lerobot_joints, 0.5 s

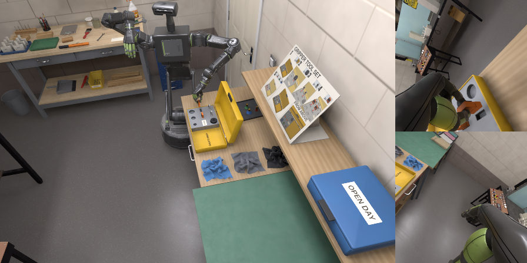R joints -17 134 60 103 -67 82 -131, 407 -213 504, 0 0 -100, 100 0 0, 96, tips 15 -12 123, 21 106 124, 4 106 125, -13 107 122, -28 104 102. L joints 103 58 -122 111 86 -26 -29, 492 194 113, 36 9 -93, -25 97 0, 4, tips 15 -32 124, 16 -56 125, 7 -45 62, -10 -43 56, -22 -42 51. Torso joints 422. Base. Camera 2005 266 1397, -68 -4 -73, 0 100 -6
{"right_j1.pos": -16.7, "right_j2.pos": 134.0, "right_j3.pos": 59.6, "right_j4.pos": 102.8, "right_j5.pos": -66.6, "right_j6.pos": 82.4, "right_j7.pos": -131.3, "right_grip.pos": 100, "right_thumb_x.pos": 15.0, "right_thumb_y.pos": -12.0, "right_thumb_z.pos": 123.1, "right_index_x.pos": 21.1, "right_index_y.pos": 105.6, "right_index_z.pos": 124.2, "right_middle_x.pos": 4.0, "right_middle_y.pos": 106.3, "right_middle_z.pos": 125.3, "right_ring_x.pos": -12.5, "right_ring_y.pos": 106.7, "right_ring_z.pos": 121.6, "right_little_x.pos": -28.1, "right_little_y.pos": 104.4, "right_little_z.pos": 102.2, "left_j1.pos": 102.9, "left_j2.pos": 57.8, "left_j3.pos": -122.1, "left_j4.pos": 110.7, "left_j5.pos": 85.6, "left_j6.pos": -25.6, "left_j7.pos": -29.3, "left_grip.pos": 4, "left_thumb_x.pos": 15.3, "left_thumb_y.pos": -32.1, "left_thumb_z.pos": 123.8, "left_index_x.pos": 16.3, "left_index_y.pos": -55.9, "left_index_z.pos": 125.0, "left_middle_x.pos": 6.5, "left_middle_y.pos": -45.5, "left_middle_z.pos": 62.4, "left_ring_x.pos": -10.0, "left_ring_y.pos": -42.7, "left_ring_z.pos": 56.0, "left_little_x.pos": -21.9, "left_little_y.pos": -42.1, "left_little_z.pos": 51.1, "t1.pos": 422.4, "forward.pos": 0.0, "left.pos": 0.0, "turn_left.pos": 0.0}

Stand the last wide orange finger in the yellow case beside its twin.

{"right_j1.pos": -16.6, "right_j2.pos": 134.2, "right_j3.pos": 59.7, "right_j4.pos": 102.4, "right_j5.pos": -66.4, "right_j6.pos": 82.7, "right_j7.pos": -131.6, "right_grip.pos": 100, "right_thumb_x.pos": 14.9, "right_thumb_y.pos": -12.0, "right_thumb_z.pos": 123.1, "right_index_x.pos": 21.1, "right_index_y.pos": 105.6, "right_index_z.pos": 124.3, "right_middle_x.pos": 3.9, "right_middle_y.pos": 106.3, "right_middle_z.pos": 125.3, "right_ring_x.pos": -12.6, "right_ring_y.pos": 106.7, "right_ring_z.pos": 121.6, "right_little_x.pos": -28.2, "right_little_y.pos": 104.3, "right_little_z.pos": 102.2, "left_j1.pos": 97.1, "left_j2.pos": 56.5, "left_j3.pos": -118.6, "left_j4.pos": 102.6, "left_j5.pos": 99.9, "left_j6.pos": -25.2, "left_j7.pos": -49.6, "left_grip.pos": 0, "left_thumb_x.pos": 16.2, "left_thumb_y.pos": -44.0, "left_thumb_z.pos": 120.0, "left_index_x.pos": 18.1, "left_index_y.pos": -43.7, "left_index_z.pos": 120.3, "left_middle_x.pos": 6.5, "left_middle_y.pos": -45.5, "left_middle_z.pos": 62.2, "left_ring_x.pos": -10.1, "left_ring_y.pos": -42.9, "left_ring_z.pos": 55.8, "left_little_x.pos": -21.6, "left_little_y.pos": -42.1, "left_little_z.pos": 51.2, "t1.pos": 420.4, "forward.pos": 0.1, "left.pos": -0.1, "turn_left.pos": 0.0}
